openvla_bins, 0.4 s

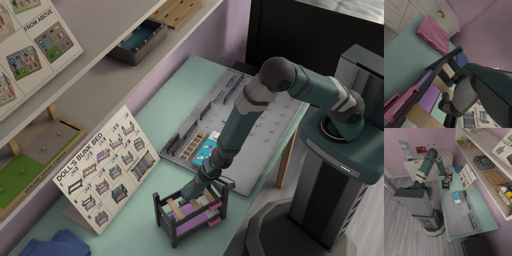R -2 260 1578, -6 51 86, -85 42 -31, 8, tips 18 30 107, 18 63 108, 6 44 63. Base. Camera 1508, -1 -66 -75

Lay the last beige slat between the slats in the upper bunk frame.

128 135 135 128 128 128 0 128 128 128 128 128 128 128 128 128 128 128 128
